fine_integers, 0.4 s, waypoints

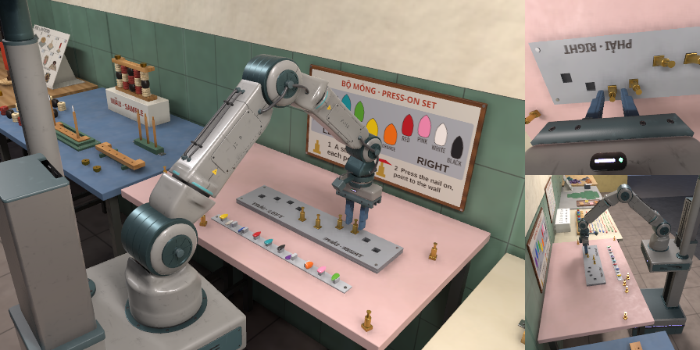R 629 -6 868, 0 0 -100, -14 99 0, 30. Base. Camera -279 -731 1581, 56 69 -45, 78 -63 1
62914,-592,86756,2152,-31341,-14,2998,0,0,0

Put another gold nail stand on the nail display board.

64198,-3527,91493,2701,-31312,-10,2998,4,0,-2
